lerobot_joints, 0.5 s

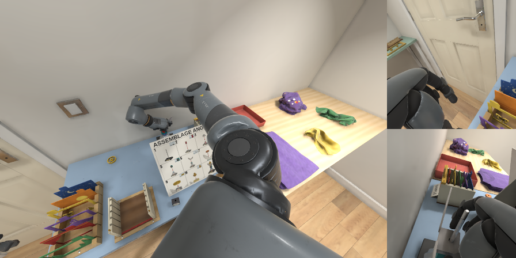R joints 67 58 -82 60 -116 96 -18, 585 -433 137, 23 -24 -94, -72 -69 0, 26, tips 16 17 108, 26 74 109, 6 45 64, -13 42 58. L joints 47 79 -51 116 -129 67 -88, 547 209 231, 11 -26 -96, -85 -52 4, 26, tips 17 -17 123, 26 -75 125, 6 -43 75, -13 -40 66. Torso joints 744. Base. Head -55 45. Camera 97 -67 702, 41 -58 -70, -82 -57 0
{"right_j1.pos": 66.7, "right_j2.pos": 57.6, "right_j3.pos": -82.2, "right_j4.pos": 60.0, "right_j5.pos": -116.4, "right_j6.pos": 96.1, "right_j7.pos": -18.5, "right_grip.pos": 27, "right_thumb_x.pos": 16.3, "right_thumb_y.pos": 17.0, "right_thumb_z.pos": 108.4, "right_index_x.pos": 26.5, "right_index_y.pos": 74.2, "right_index_z.pos": 109.3, "right_middle_x.pos": 5.6, "right_middle_y.pos": 44.8, "right_middle_z.pos": 64.2, "right_ring_x.pos": -13.4, "right_ring_y.pos": 41.9, "right_ring_z.pos": 58.0, "left_j1.pos": 47.4, "left_j2.pos": 78.9, "left_j3.pos": -50.5, "left_j4.pos": 116.5, "left_j5.pos": -128.8, "left_j6.pos": 67.3, "left_j7.pos": -87.6, "left_grip.pos": 27, "left_thumb_x.pos": 16.6, "left_thumb_y.pos": -17.2, "left_thumb_z.pos": 123.5, "left_index_x.pos": 26.1, "left_index_y.pos": -75.2, "left_index_z.pos": 125.0, "left_middle_x.pos": 5.6, "left_middle_y.pos": -43.4, "left_middle_z.pos": 74.6, "left_ring_x.pos": -13.1, "left_ring_y.pos": -40.3, "left_ring_z.pos": 66.4, "t1.pos": 744.0, "forward.pos": 0.0, "left.pos": 0.0, "turn_left.pos": 0.0, "pan.pos": -55.1, "tilt.pos": 44.6}

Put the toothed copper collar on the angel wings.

{"right_j1.pos": 67.4, "right_j2.pos": 58.5, "right_j3.pos": -82.0, "right_j4.pos": 61.2, "right_j5.pos": -116.2, "right_j6.pos": 97.0, "right_j7.pos": -18.6, "right_grip.pos": 32, "right_thumb_x.pos": 16.8, "right_thumb_y.pos": 14.1, "right_thumb_z.pos": 108.8, "right_index_x.pos": 27.3, "right_index_y.pos": 79.1, "right_index_z.pos": 109.3, "right_middle_x.pos": 5.6, "right_middle_y.pos": 43.7, "right_middle_z.pos": 74.2, "right_ring_x.pos": -13.2, "right_ring_y.pos": 40.3, "right_ring_z.pos": 66.3, "left_j1.pos": 47.4, "left_j2.pos": 79.0, "left_j3.pos": -50.5, "left_j4.pos": 116.6, "left_j5.pos": -128.8, "left_j6.pos": 67.2, "left_j7.pos": -87.6, "left_grip.pos": 27, "left_thumb_x.pos": 16.5, "left_thumb_y.pos": -17.3, "left_thumb_z.pos": 123.5, "left_index_x.pos": 26.2, "left_index_y.pos": -75.2, "left_index_z.pos": 125.0, "left_middle_x.pos": 5.6, "left_middle_y.pos": -44.3, "left_middle_z.pos": 73.9, "left_ring_x.pos": -13.3, "left_ring_y.pos": -40.6, "left_ring_z.pos": 66.1, "t1.pos": 744.0, "forward.pos": -0.1, "left.pos": 0.0, "turn_left.pos": 0.0, "pan.pos": -55.0, "tilt.pos": 44.7}
